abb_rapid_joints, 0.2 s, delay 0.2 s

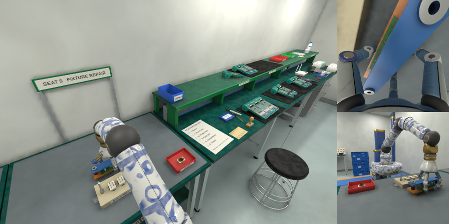R joints -3 52 -2 70 2 58 1, 645 23 24, 1 0 -100, 100 1 1, 67, tips 0 -47 146, 32 22 146, -33 22 146. Torso joints 431. Base. Camera 13 99 723, 68 -49 -54, -58 -81 0
MoveAbsJ [-3.2,52.3,-1.9,69.5,1.9,57.6,0.6], vmax, fine, tool0;
g_MoveTo 67.0;
Set_thumb [0.0,-46.7,146.4];
Set_index [31.9,21.9,145.6];
Set_middle [-32.5,21.7,145.6];
Set_torso [431.0];
Set_base [0.0,0.0,0.0];

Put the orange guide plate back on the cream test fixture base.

MoveAbsJ [-3.3,51.7,-1.9,69.4,1.9,58.3,0.6], vmax, fine, tool0;
g_MoveTo 52.0;
Set_thumb [0.0,-29.8,143.2];
Set_index [24.9,8.0,142.6];
Set_middle [-26.6,8.6,143.6];
Set_base [-0.1,0.0,0.0];
